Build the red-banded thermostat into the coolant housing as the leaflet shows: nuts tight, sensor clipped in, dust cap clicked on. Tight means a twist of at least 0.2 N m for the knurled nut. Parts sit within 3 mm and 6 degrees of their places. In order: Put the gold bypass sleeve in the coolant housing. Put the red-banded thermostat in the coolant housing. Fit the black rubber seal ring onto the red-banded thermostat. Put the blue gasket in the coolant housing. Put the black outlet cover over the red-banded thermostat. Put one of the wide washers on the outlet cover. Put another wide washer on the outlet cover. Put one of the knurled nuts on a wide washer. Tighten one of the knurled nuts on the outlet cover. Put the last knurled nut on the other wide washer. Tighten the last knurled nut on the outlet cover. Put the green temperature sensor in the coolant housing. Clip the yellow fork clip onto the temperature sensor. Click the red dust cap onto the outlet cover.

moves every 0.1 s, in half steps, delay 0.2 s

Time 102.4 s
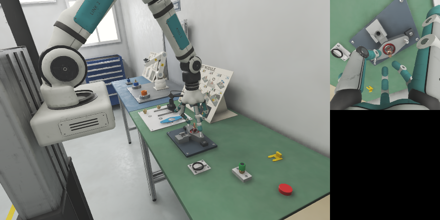C524 R522600444500600500590500543045t500469647i611463631m518524647r482524646l390464632e474451416

R490526416500424500500t500498500
R491526424498424499500l497499497
R491526427498424499500i503499497m500501500
R490528428498422499500
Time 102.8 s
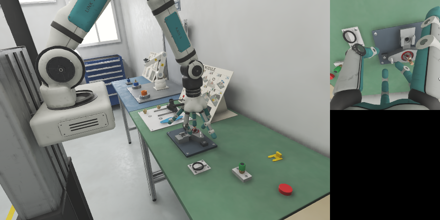C524 R521604426500600501555499583055t500464647i611464631m521528647r479529646l389464631e477451408

R491528427498422499500
R492530425497424500500
R491532421499426502500
R491534424500434500500
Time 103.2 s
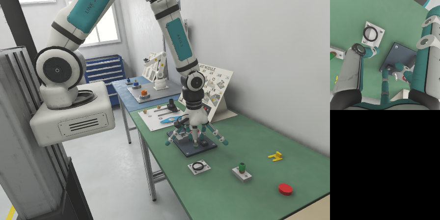C524 R520611410500600500501500600056t500464647i612464630m521529647r479529646l389464631e483454401

R492532438498454499500
R494524461498474499500
R496512483
R497502495
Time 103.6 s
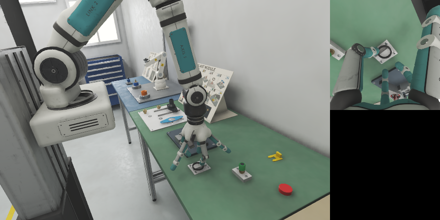C524 R518618397500600500465500594056t500464647i612464630m521529647r479529646l389464631e488458394

hold
hold
R500508500
R499518502
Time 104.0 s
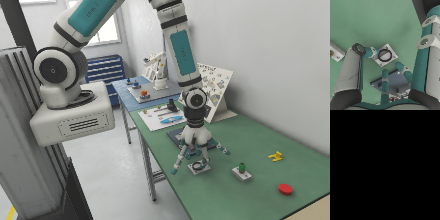C524 R518618397500600500465500594056t500464647i612464630m521529647r479529646l389464631e488458394

R499526502
R500526500
R498522499
R498516499
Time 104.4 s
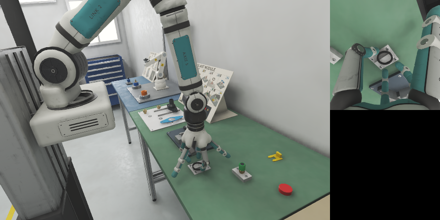C524 R518624397500600500465500594056t500464647i612464630m521529647r479529646l389464631e492462394

R498508499
hold
hold
Rt500502500i501499499m499498500r500499500l498500498
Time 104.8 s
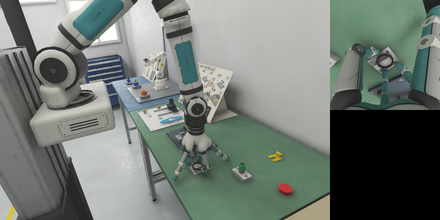C524 R518626397500600500465500594056t500464647i612464630m521529647r479529646l389464631e494464395

Rt500505500m497496500r502496500
Rt500505500m497496500
Rt500505500i501500499m497496500r502496500
Rt500505500m497496500r503496500
Rt500505500m497496500
Rt500505500m497496500r503497500
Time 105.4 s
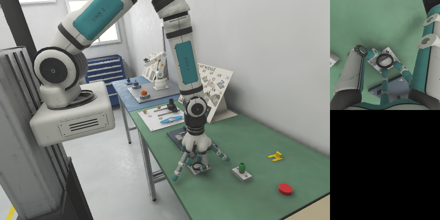C524 R518626397500600500465500594045t500470647i612463630m518525647r481525646l390464632e494464395

Rt500500499m500500499r503496500
Rt500502499m499498499r501499500
Rt500503499i500500499m498497499l498499498
Ri499500501r500499499l499500499
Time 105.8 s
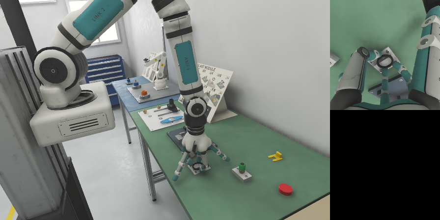C524 R518626397500600500465500594039t500473647i611464631m516523647r484523647l390465632e494464395

Rr501499499l500499500
Rr501498499l501500500
Ri500501500
Ri499500501
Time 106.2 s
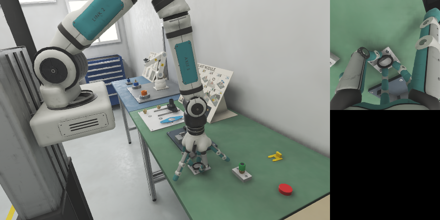C524 R518626397500600500465500594037t500476646i609464633m515522647r484523646l391464633e494464395

R498496499l502501502
R499488504i499500501
R501476514501506498500
R501466535501526498500m498498499
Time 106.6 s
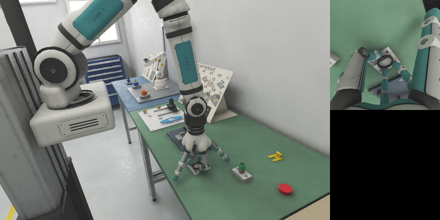C524 R518625397500600500465500594036t500476646i609464633m515521647r484522646l393465634e493463395

R503462555500544500500
R506460568500560500500i501500499
R507460569502572501500t500502499
R506462568502576501500
